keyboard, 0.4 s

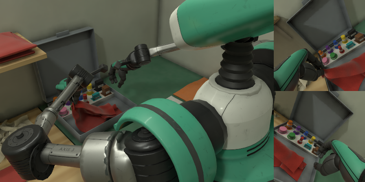R -82 638 992, -13 99 7, -66 -14 74, 21, tips 16 32 124, 23 70 126, 7 66 125, -10 41 63, -21 40 57. L -245 633 864, -5 99 13, 66 13 -74, 0, tips 15 -38 125, 23 -50 126, 6 -49 126, -10 -42 56, -22 -42 51. Base. Camera 789, 0 56 83, 100 0 0

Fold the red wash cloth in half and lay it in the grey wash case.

R> d3 f10 s3 z8 thumb -1 -3 0 middle -1 1 0 ring 0 0 3 little 0 0 2 L> a9 r16 w16
